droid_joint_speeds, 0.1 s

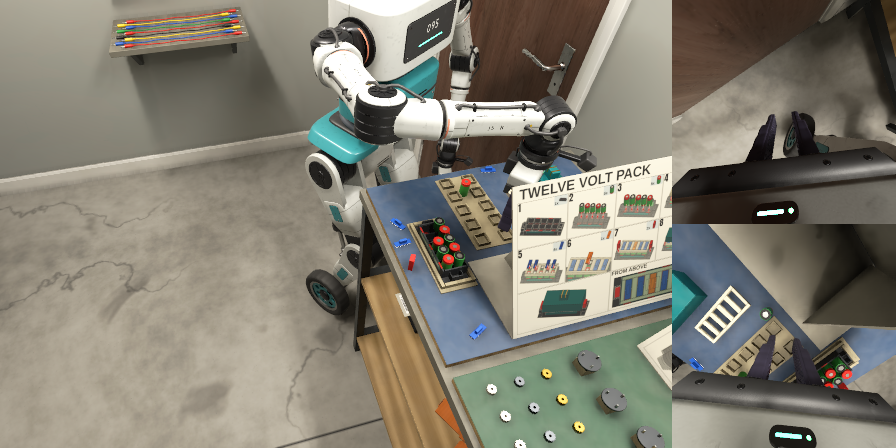R joints 101 36 -100 84 99 -88 41, 525 -202 952, -1 0 -100, 11 -99 0, 32. L joints -1 36 -76 56 -159 22 -87, 109 331 369, 0 0 -100, 57 -82 0, 30. Torso joints 350. Base. Camera 689 -947 1672, -45 50 -74, 74 67 0

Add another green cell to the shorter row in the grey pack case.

[-0.12, -0.49, 0.02, -0.55, 0.00, 0.04, -0.06, 0.75, 0.00, -0.03, 0.00, -0.05, 0.00, -0.02, 0.00, 0.77, 0.009, 0.000, 0.000, 0.00]
